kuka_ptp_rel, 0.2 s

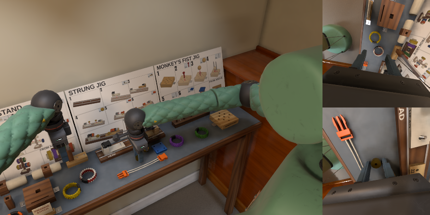R joints 67 36 -83 106 -110 88 -9, 720 -73 18, 0 1 -100, 98 -21 0, 34. L joints 83 48 -82 107 -94 94 -42, 761 213 202, 0 0 -100, 98 -18 0, 54. Torso joints 697. Camera 25 376 871, 62 -52 -58, -65 -76 -2

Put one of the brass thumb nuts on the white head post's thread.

R: GRIP(15.4)
